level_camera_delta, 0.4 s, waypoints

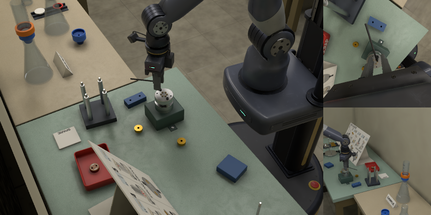R -26 875 956, 0 100 -1, 27 1 96, 24. Base. Camera 1009, -1 72 70, 100 2 0

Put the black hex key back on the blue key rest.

R469501511448493492499 B500500500
